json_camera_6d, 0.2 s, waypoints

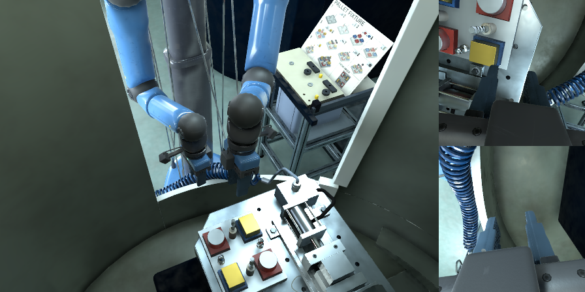R -67 94 1058, 2 64 77, 50 66 -56, 36. L 47 99 866, -4 78 62, -42 -58 70, 36. Base. Camera 1252, 0 -63 -78
{"right": {"position": [-0.067, 0.094, 1.058], "rotation": [0.868, -0.390, 0.308, 0.497, 0.662, -0.562], "gripper": 0.036}, "left": {"position": [0.047, 0.099, 0.866], "rotation": [-0.907, 0.233, -0.351, -0.419, -0.581, 0.698], "gripper": 0.036}, "base": [0.000, 0.000, 0.000]}

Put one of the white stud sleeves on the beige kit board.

{"right": {"position": [-0.067, 0.094, 1.058], "rotation": [0.868, -0.390, 0.308, 0.497, 0.662, -0.561], "gripper": 0.036}, "left": {"position": [0.040, 0.122, 0.830], "rotation": [-0.913, 0.273, -0.304, -0.408, -0.641, 0.650], "gripper": 0.036}, "base": [0.000, 0.000, 0.000]}
